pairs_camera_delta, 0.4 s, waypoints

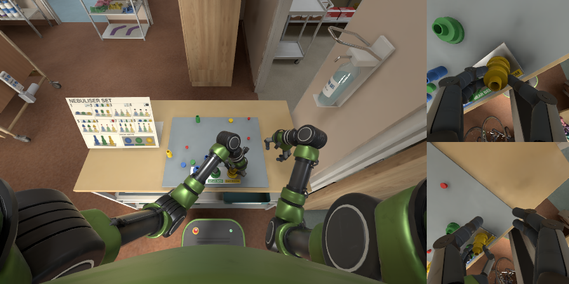R 288 50 805, 0 49 87, 70 63 -35, 51, tips 0 -35 145, 12 33 146, -12 33 147. L 104 139 853, -3 44 90, 74 61 -28, 29, tips 0 22 143, 12 -24 146, -12 -25 145. Base. Head 0 60. Camera 1712, 0 -50 -87

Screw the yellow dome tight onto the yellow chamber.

R: position x=+1 y=-2 z=+1 rotation rx=-0.2 ry=-0.1 rz=-0.3 grip=+1 thumb thumb_x=+0 thumb_y=+0 thumb_z=+0 index index_x=+0 index_y=+0 index_z=+0 middle middle_x=+0 middle_y=-1 middle_z=-1 | L: position x=+0 y=-2 z=+1 rotation rx=-0.1 ry=+8.1 rz=+14.6 grip=-15 thumb thumb_x=+0 thumb_y=-35 thumb_z=-19 index index_x=+0 index_y=+31 index_z=-13 middle middle_x=+0 middle_y=+32 middle_z=-13 | base forward=+0 left=+0 turn_left=+0.0 | head pan=-0.9 tilt=+0.1
